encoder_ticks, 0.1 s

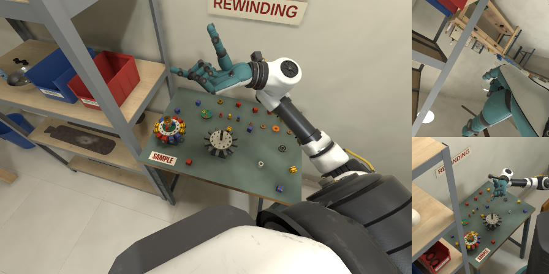R joints 4 45 113 -46 53 -64, 410 -165 1303, 31 63 72, 14 71 -69, 72, tips 15 -12 123, 15 105 124, 6 44 74, -10 40 66, -21 39 60. Torso joints 437. Base. Head -25 55. Camera 57 -35 1529, 52 -24 -82, -42 -91 0
2095,2555,3331,1530,2649,1316,72,15,-12,123,15,105,124,6,44,74,-10,40,66,-21,39,60,437,0,0,2048,1767,2677

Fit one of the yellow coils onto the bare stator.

2060,2568,3310,1684,2549,1454,72,15,-12,123,15,106,124,6,44,74,-10,40,66,-21,39,61,437,0,0,2048,1768,2677
